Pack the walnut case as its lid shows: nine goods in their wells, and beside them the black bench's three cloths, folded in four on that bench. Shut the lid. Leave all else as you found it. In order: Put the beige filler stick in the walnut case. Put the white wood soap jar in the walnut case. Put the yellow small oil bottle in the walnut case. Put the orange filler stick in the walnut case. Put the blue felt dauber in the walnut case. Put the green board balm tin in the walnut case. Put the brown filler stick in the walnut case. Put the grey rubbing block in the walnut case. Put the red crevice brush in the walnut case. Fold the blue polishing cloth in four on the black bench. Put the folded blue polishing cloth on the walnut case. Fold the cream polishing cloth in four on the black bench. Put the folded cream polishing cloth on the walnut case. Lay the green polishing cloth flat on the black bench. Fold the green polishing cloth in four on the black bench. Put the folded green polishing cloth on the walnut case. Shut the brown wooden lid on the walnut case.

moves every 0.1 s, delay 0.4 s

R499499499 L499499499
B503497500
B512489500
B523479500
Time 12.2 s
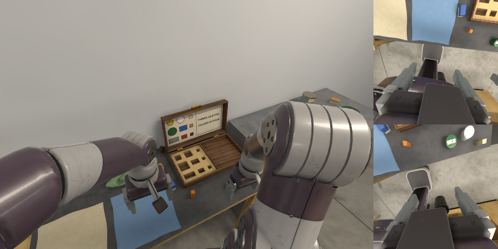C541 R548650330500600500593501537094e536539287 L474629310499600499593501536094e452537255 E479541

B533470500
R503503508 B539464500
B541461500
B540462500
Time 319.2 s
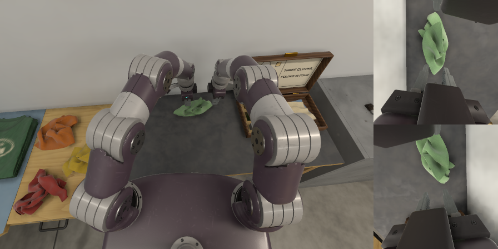C560 R534681387496599510493489599036e542583324 L500681385504599511508511401036e479579328 E500560

R497500497507500499503 L485496494
R496500496510499499500 L479495491500501500500
R495500495512499500494 L476495490500501499500
R494502495513499500500 L475495490
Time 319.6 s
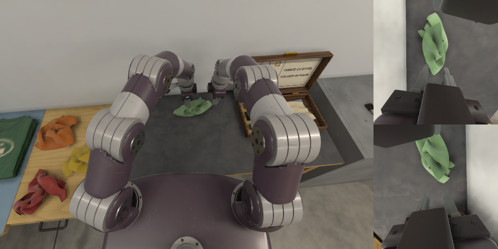C560 R533681387495599512493488599036e541582323 L499680384504599511509511401036e478578327 E500560

R494503497513498500500 L475495490
R494504498513498500500 L476496490499501500500
R494505499513498501500 L477496489498501500500
R494505500513498502500 L477496488498500501500
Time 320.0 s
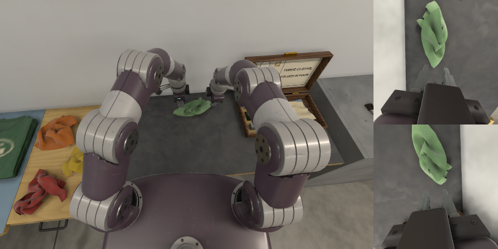C560 R532682386496596526492474596033e540580319 L490679381505599512508511401036e474574326 E500560

R495505500513498501503 L478497487
R495504500512498501500 L481497489499500500500
R495504500510498501495 L484497490498500500500
R494506501508499501500 L486498490
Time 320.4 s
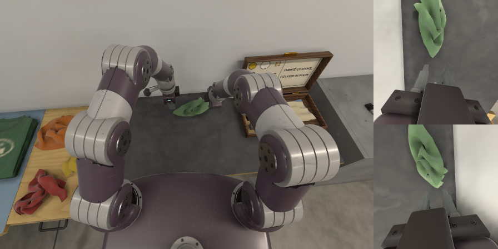C560 R529685385494588546489453588033e540580313 L479677376506599510507509401036e466569324 E500560

R496508502506500501500 L487498492498500500500
R499509504506500500500 L487498492498500500500
R499509506505500500500 L488499491
R499508506505500501500 L489499491499500500500
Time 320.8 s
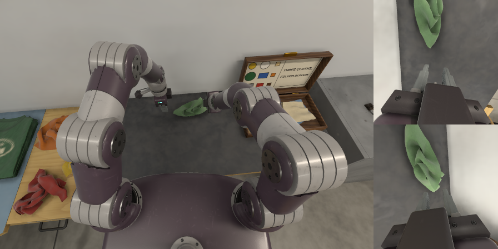C560 R527687386490580559488441580031e540586309 L472676372506600508507508401036e462566323 E500560

R499507504504500501500e501519494 L490498492498500500500e497499501
R500504501503500501500e501513493 L494498494e497499500
Re500505498 L498499497e499500501
Le501500501
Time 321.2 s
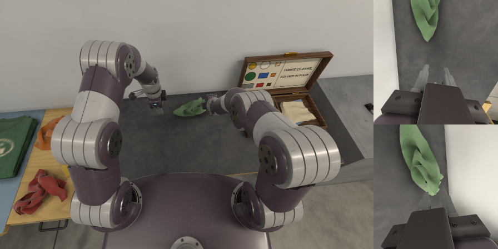C560 R526691388490576564488436576031e539590310 L467676369506600506507506400036e460565322 E500560

hold
R499500500
R499503503
R499506505
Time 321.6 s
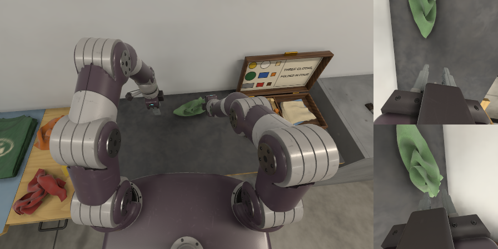C560 R526692389489574566489433573031e540594309 L465675368506600504507504400036e458563322 E500560

R498508506e498506511
R498508506e497505513
R498507506e498507509 Le500501502
R499506505
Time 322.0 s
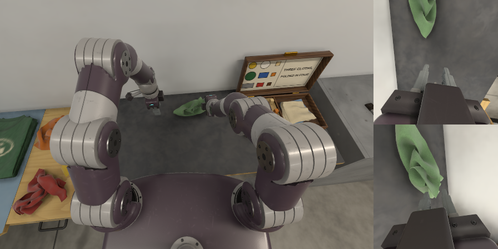C560 R526694391489574566489433573031e539595310 L465675368506600504507504400036e458563322 E500560

R499503503
R500500500
hold
R500499498500500500489
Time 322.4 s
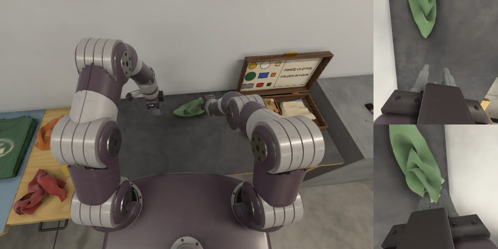C560 R525697393489574566489433573031e539598313 L465676368506600504507504400036e458563322 E500560

R500499499
hold
hold
R500499499500500500490
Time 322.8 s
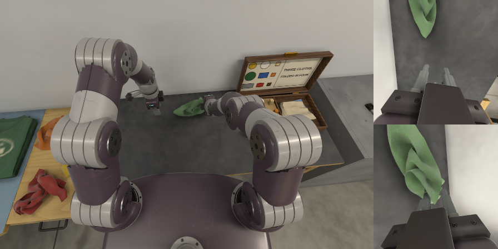C560 R525698394489574566489433573029e538599314 L465676368506600504507504400036e458563322 E500560

hold
hold
hold
R500499499500500500495
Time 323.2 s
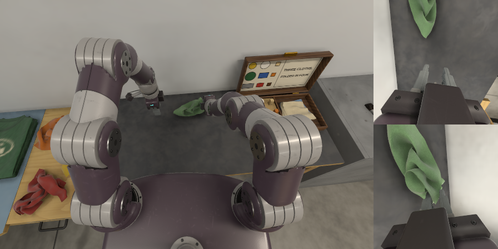C560 R525698394489574566489433573010e539599314 L465676368506600504507504400036e458563322 E500560

R500499499500500500495
hold
hold
hold
hold
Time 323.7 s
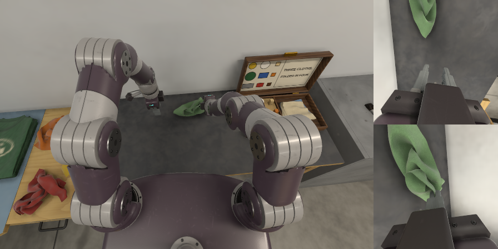C560 R525698394489574566489433573002e538599314 L465676368506600504507504400036e458563322 E500560

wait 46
Re499499504
Re498492512 Le500502499
Re497488518 Le500503497
Re497488519 Le500503497
hold
L500499499
hold
hold
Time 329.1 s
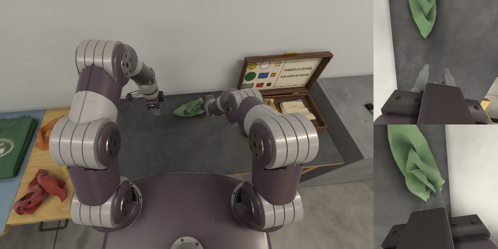C560 R525698394489574566489433573002e538596319 L465676368506600504507504400036e458564321 E500560

hold
hold
hold
hold
hold
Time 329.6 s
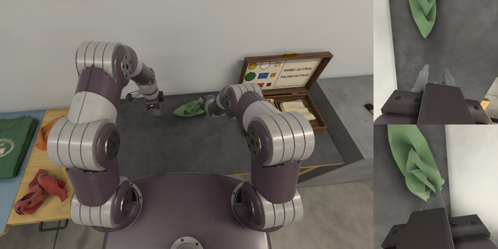C560 R525699394489574566489433573002e537595321 L465676368506600504507504400036e458565321 E500560

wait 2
R500493497
R500486496499500500500
R500483496
R500484496499500500500
R500484496499500500500
R500484495498500500500
R499484495
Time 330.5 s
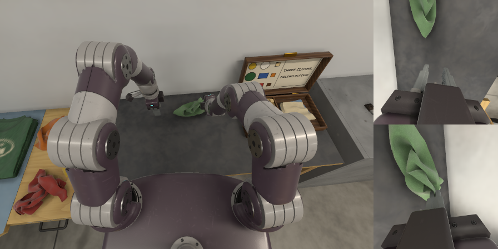C560 R525696393489575566489433574002e537592320 L465676367506600504507504400036e458565321 E500560

R499482495498500499500
R499478493497500499500
R498473492497500500500
R497470492496500500500
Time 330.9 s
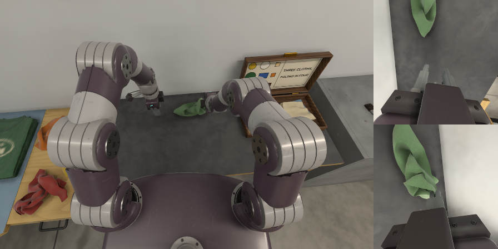C560 R525688392489576564489435575002e538584317 L465676368506600504507504400036e458565321 E500560

R497469491496500500500
R497469491496499500500
R497468491496499500500
R498469490495500500500
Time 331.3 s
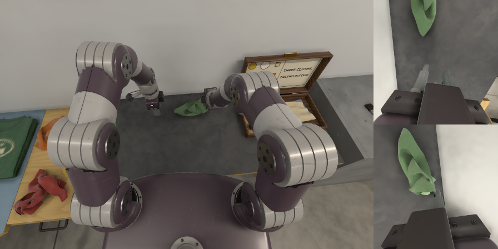C560 R525680389490578562488437577002e538577314 L465676368506600504507504400036e458565321 E500560

R498469489495500500500
R498468488496500499500
R498468487496500499500
R499475489
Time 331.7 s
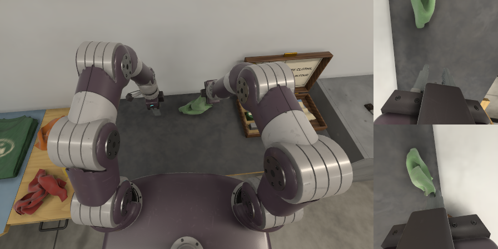C560 R523667386489581557488442580002e538566308 L465676368506600504507504400036e458565321 E500560

R498484492498500500500
R498487494498500500500
R500488495
R501488494499500500500
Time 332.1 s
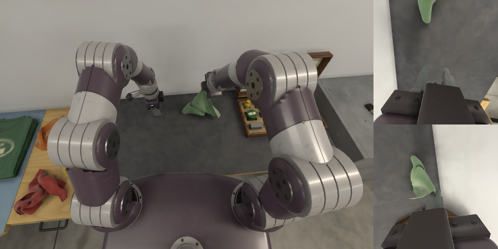C560 R523653381490585552487447584002e539555301 L465676368506600504507504400036e458565321 E500560

R501485492498500499500
R500477488497500499500
R499469485497500500500
R499467483496500500500
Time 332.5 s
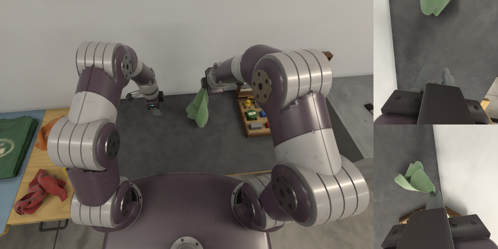C560 R522647379490586550487449585002e540552298 L465676368506600504507504400036e458565321 E500560

R500467484496500500500
R501469485497500500500
R502470486498500499500
R502470486498500499500
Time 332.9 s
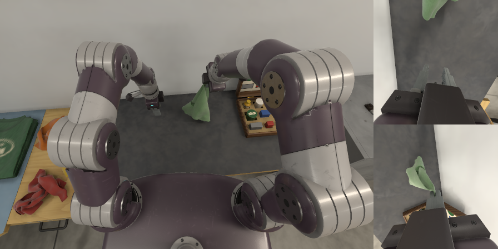C560 R522638374490587547487452587002e541547291 L465676368506600504507504400036e458565321 E500560

R502472487498500500500
R502476489498500500500
R502482492
R501490496
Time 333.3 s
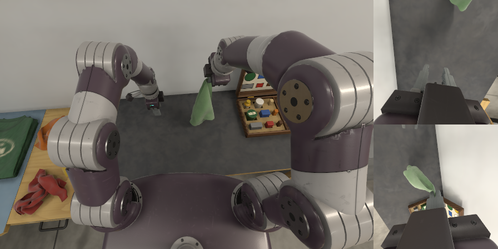C560 R523624369491589544487455588002e543541282 L465676368506600504507504400036e458565321 E500560

R500496498499500500500
R500499499
hold
hold
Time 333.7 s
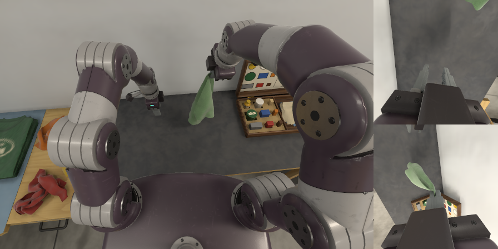C560 R523615364491590542487457589002e544538276 L465676368506600504507504400036e458565322 E500560

hold
hold
hold
hold
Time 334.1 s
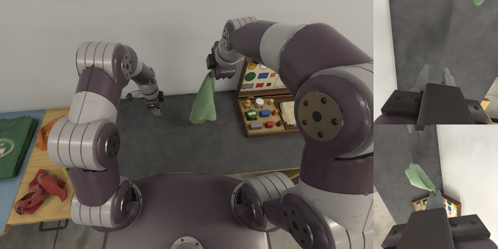C560 R523614364491591541487458590002e544538276 L465676368506600504507504400036e458565321 E500560

hold
hold
hold
hold
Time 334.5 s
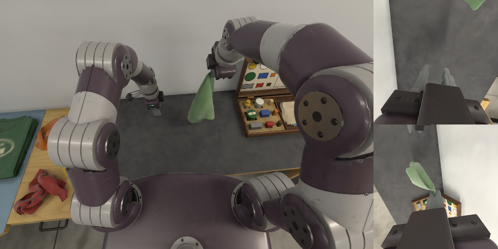C560 R523614364491591541487458590002e544538276 L465676368506600504507504400036e458565321 E500560

hold
hold
hold
hold
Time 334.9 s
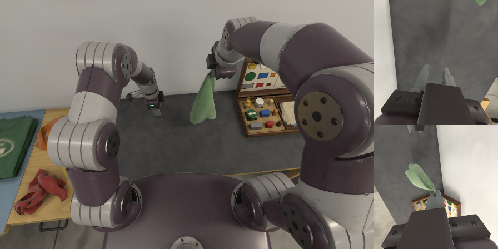C560 R523614364491591541487458590002e544538276 L465676368506600504507504400036e458565321 E500560

hold
hold
hold
hold
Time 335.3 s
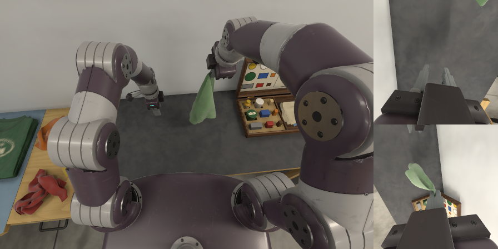C560 R523614364491591541487458590002e544538276 L465676368506600504507504400036e458565321 E500560

hold
hold
hold
hold
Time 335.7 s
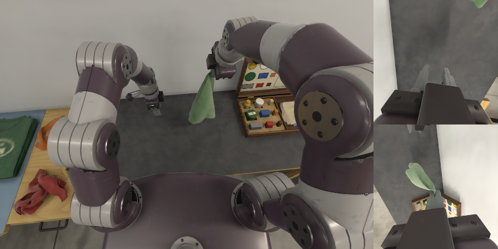C560 R523614364491591541487458590002e544538276 L465676368506600504507504400036e458565321 E500560

hold
hold
hold
hold
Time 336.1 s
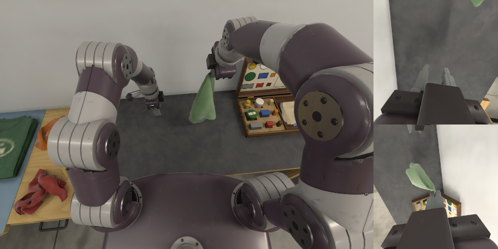C560 R523614364491591541487458590002e544538276 L465676368506600504507504400036e458565321 E500560

L504495496500500497504
L508490493500501493500
L512485490499502489500
L515482488499503486500
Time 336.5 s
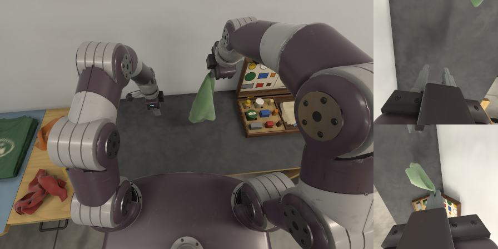C560 R523614364491591541487458590002e544538276 L465676368506600504507504400036e458565321 E500560

L518480487499503484500
L520479487499503483500
L521479488499502482505
L522480489499502482503
